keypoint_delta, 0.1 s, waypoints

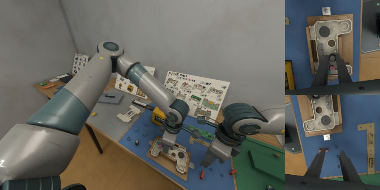R 277 464 184, 0 100 0, 73 0 68, 40. L 121 499 250, 0 100 0, -44 0 -90, 19. Base. Camera 545, 0 56 83, 100 0 0

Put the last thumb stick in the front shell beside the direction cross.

R500500499502500501501499502 L501442509501500491499500509 B500500500
